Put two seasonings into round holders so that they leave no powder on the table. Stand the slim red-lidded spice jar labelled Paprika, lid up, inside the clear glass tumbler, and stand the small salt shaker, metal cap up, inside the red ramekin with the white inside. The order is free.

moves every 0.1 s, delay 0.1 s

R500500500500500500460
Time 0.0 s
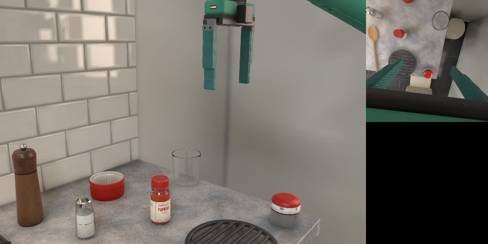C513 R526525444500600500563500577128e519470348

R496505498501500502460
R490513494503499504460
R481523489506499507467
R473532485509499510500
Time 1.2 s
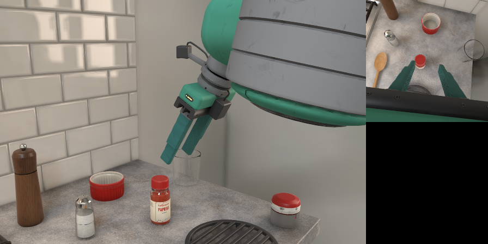C513 R495563425458585531559500581062e526502306

R489513494504499505500
R495505497
R499501499
hold
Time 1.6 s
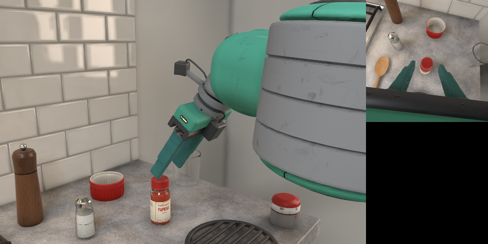C513 R492566423454582533558500581062e528507302

hold
R497505503e498500503
R492513506e495506506
R490518508e494511508
R490517507
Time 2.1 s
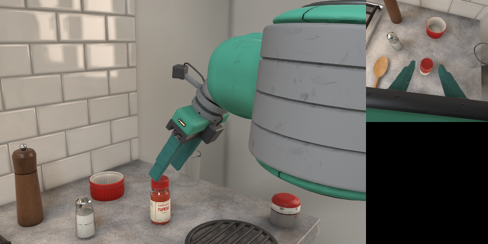C513 R490570425454582533558500581062e526510305

R493513506
R495508504500500501460
R498504502500500501460
R499502501500500500460
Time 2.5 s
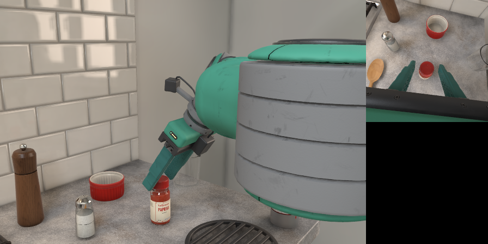C513 R487575427453582533558500581044e524513306

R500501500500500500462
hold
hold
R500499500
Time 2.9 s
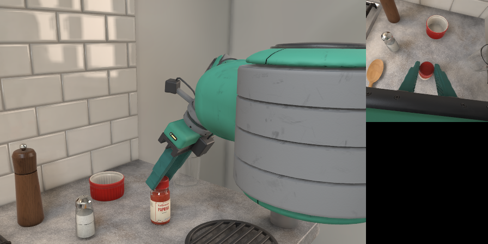C513 R487575427453582533558500581038e524513306

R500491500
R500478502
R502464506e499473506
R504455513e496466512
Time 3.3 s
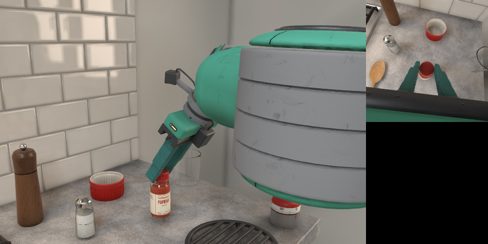C513 R488567428453582533558500581039e524507307

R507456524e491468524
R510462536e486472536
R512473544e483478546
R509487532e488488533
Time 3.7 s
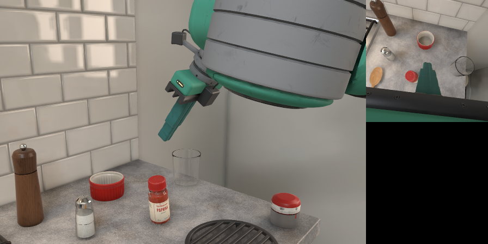C513 R492550442453582533558500581000e519495322

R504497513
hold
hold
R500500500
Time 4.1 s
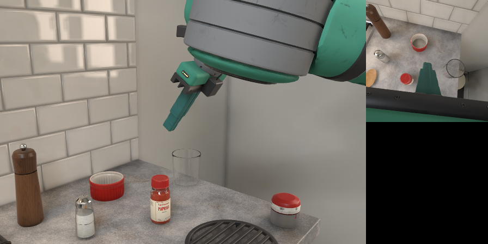C513 R492550445453582533558500582000e517494325

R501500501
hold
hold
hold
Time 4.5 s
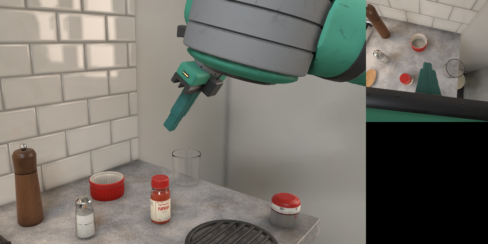C513 R493550446453582533558500581000e517494325

R499500499
R499500499500500500540
R500503496500500500540
R500508490500500500540
R500515480500500500522
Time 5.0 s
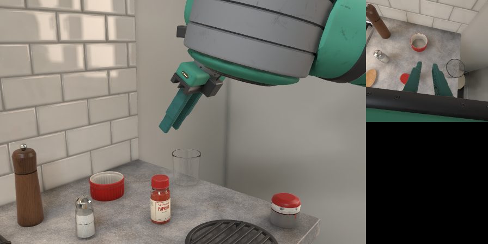C513 R492550444453582533558500581052e518495323

R500522471
R500525466e514517465
R502526466e516517465
R501522472e515515471
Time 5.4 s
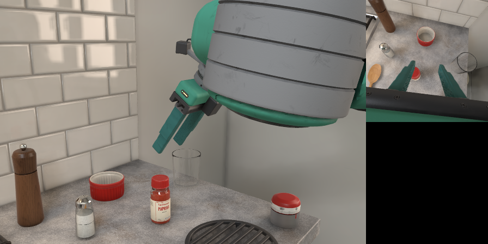C513 R493560432453582533558500581062e524502309

R499516480e511512480
R498509489e506506489
R499504496
hold
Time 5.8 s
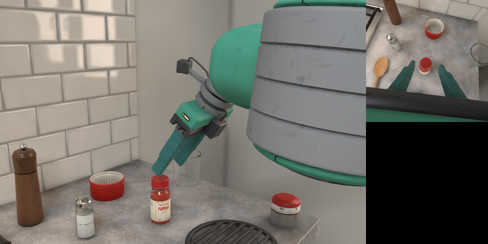C513 R493566424453582533558500581062e527506303

hold
R499501500
R496508504
R492516508
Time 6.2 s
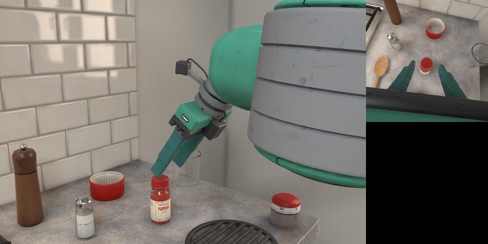C513 R492567424453582533558500581062e526507304

R489519509
R490517506
R494511505
R496506503500500500460
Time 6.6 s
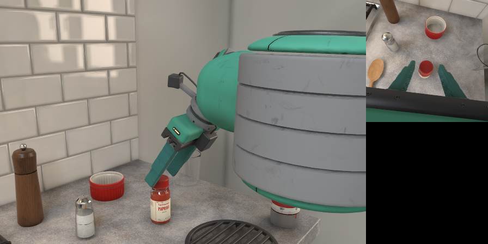C513 R488574427453582533558500581062e524513307

R498503501500500500460e500499501
R500502500500500500460
R500501500500500500490
R500501500500500500490
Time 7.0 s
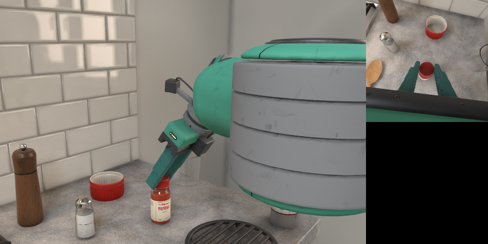C513 R487575428453582533558500581038e524512308

R500501500500500500490
R500501500
R500501500500500500500
R500501501
hold
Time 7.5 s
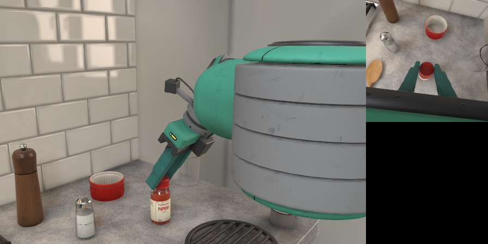C513 R487575428453582534558500581038e524513307

hold
hold
R501491501
R501479501
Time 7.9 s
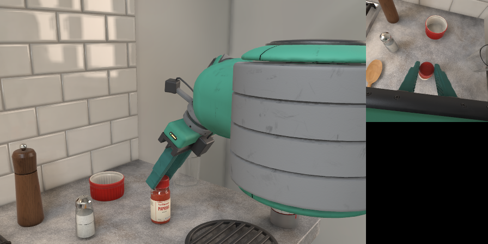C513 R487575428453582533558500581038e524512308

R501464505e499474505
R503455512e496466512
R507455524e491467525
R510461535e486472536
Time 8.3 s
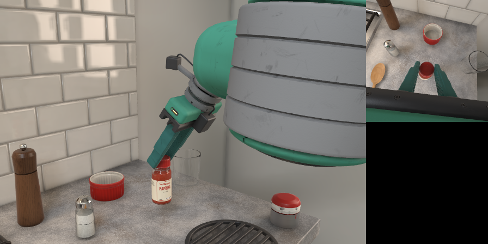C513 R489559432453582533558500582038e522500313

R513472544e483478546
R515482549e483484551
R516491552e484489555
R515496553e486492557
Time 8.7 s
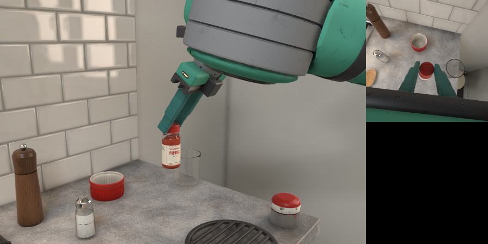C513 R494549451453582533558500582038e514492335

R515498552e489495556
R515499548e493497552
R512499537e496498540
R508500525e498499526
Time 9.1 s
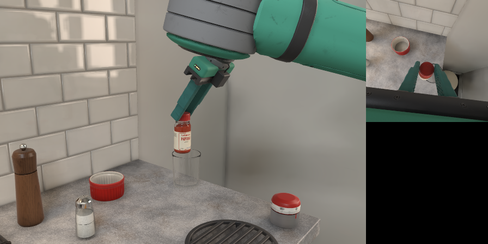C513 R500548473453582533558500582038e511490357

R504499512
R501499504
R501499500
hold
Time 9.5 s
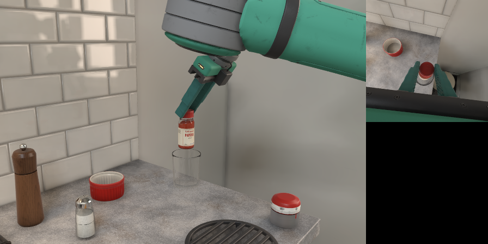C513 R502548478453582533558500581038e511490360

hold
R498499500
hold
R499505499
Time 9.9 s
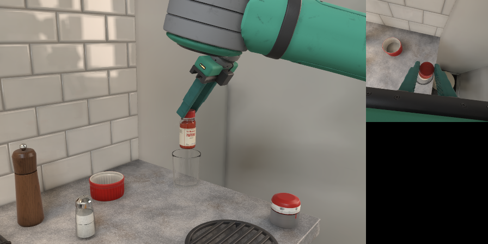C513 R502548478453582533558500582038e511490360

R500515499
R500528500
R502540500e496521502
R502542500e496521502
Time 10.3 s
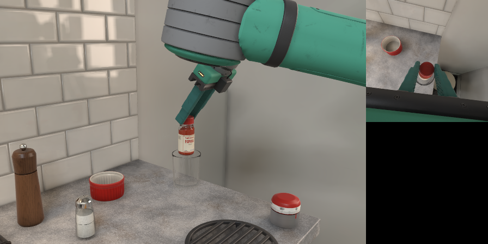C513 R501557477453582533558500582038e509497360

R501535500e497520502
R500525500e498516501
R500517500e499510501
R501510499
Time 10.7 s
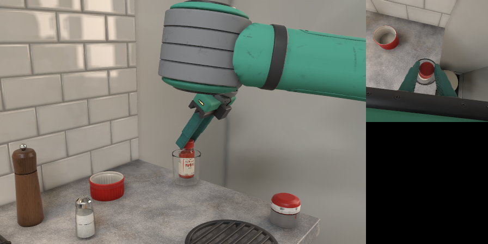C513 R502571477453582533558500581038e508504361

hold
R500501500
hold
hold
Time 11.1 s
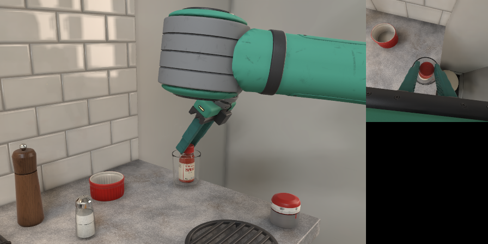C513 R502572477453582534558500581038e508504361

R500501500500500500524
hold
hold
R500500500
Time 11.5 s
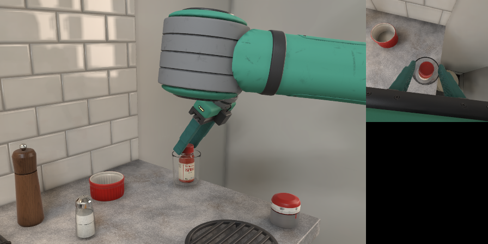C513 R502573477453582534558500581062e508504361

hold
hold
hold
hold
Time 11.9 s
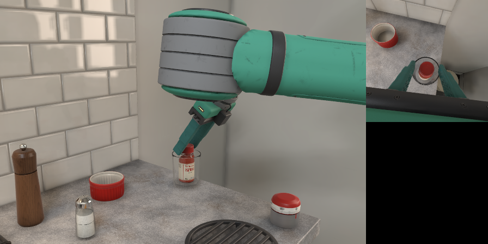C513 R502573477453582533558500582062e508504361

R500500500
R500494501
R500484501
R495476492500500500494
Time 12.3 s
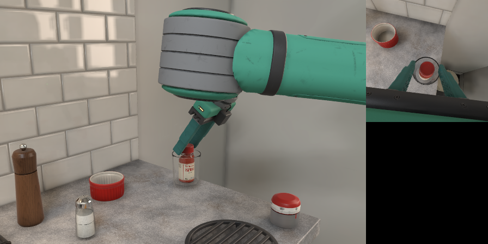C513 R502571477453582534558500581062e508503361

R485475476500499500500e504483473
R477480463500498500500e506486459
R473490456500497500500e507494452
R470497453500496500500e509500451
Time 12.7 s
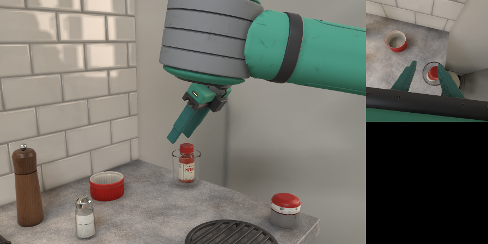C513 R495562466452582533556500583056e511498345

R470500452500497500500e511502452
R470500452500497500500e513502453
R470500452500496500500e515502456
R470500453499496500500e516502459
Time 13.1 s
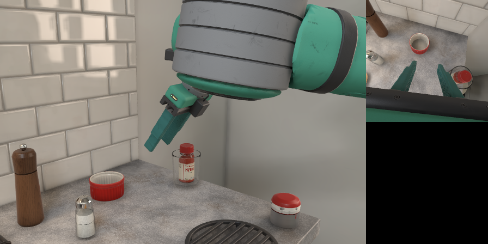C513 R482561445451582530552500585056e517499324

R470500453499496500500e517503461
R470500453500496500500e518503463
R470501453500496500500e519504464
R470505456500497500500e517507470
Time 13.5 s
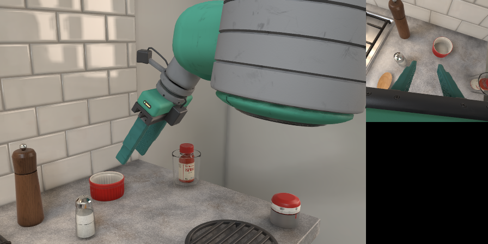C513 R469561424449582527547500588056e525500308

R470513461500497500500e514511476
R474519472e508513486
R483521487500499500500
R491515497
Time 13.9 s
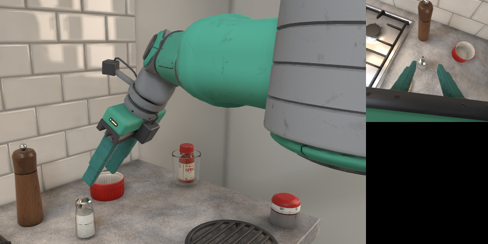C513 R458568409449582526544500590056e529506301

R496507500
hold
hold
hold
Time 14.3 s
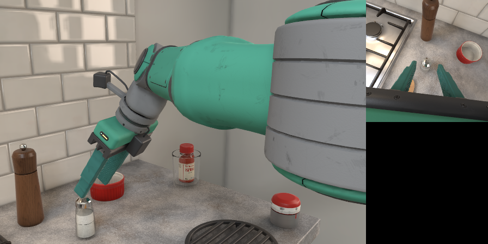C513 R456571409449582526544500590056e529507301

hold
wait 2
R500499501
hold
hold
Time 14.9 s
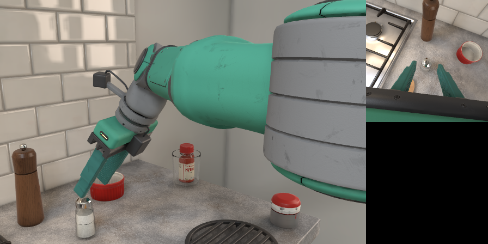C513 R456570409449582526544500590056e528507301

R501500500500499500500
R499502501
R493510503
R487519505
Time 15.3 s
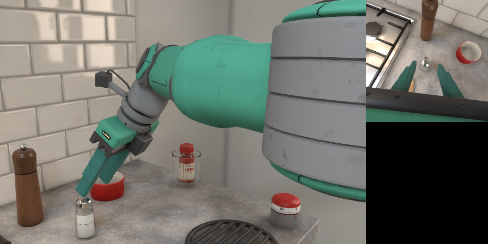C513 R456571410448582525543500590056e528508302

R486522506
R489519506e494510509
R492513505
R496508504500500500460
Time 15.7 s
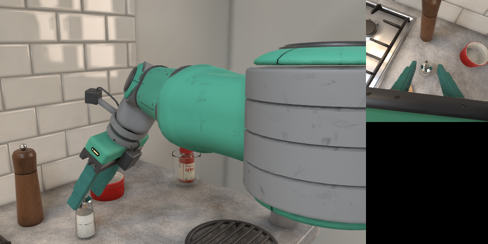C513 R450579412448582525543500590056e525513306

R499504502500500500460
R500501498500500500460
R500500500500500500467
hold
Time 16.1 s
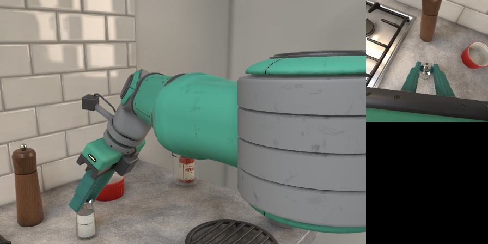C513 R450581412449582525543499590032e525514306

hold
hold
hold
hold
R500490501
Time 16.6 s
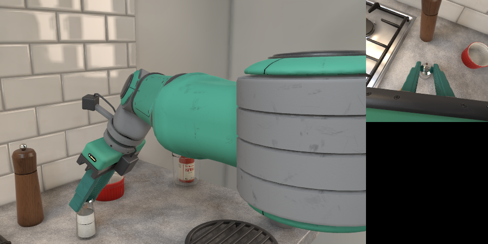C513 R450581412449582525543500590032e525514306

R500479504
R500471515e494480512
R500468530e488478524
R501474543e483483536
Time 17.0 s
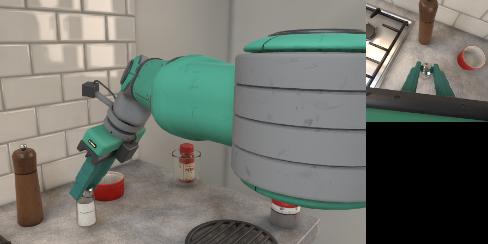C513 R450572417449582525543500590032e522507312

R501483551500500501500e480490543
R501491555e481495548
R501495556e483497549
R502498554e485499549
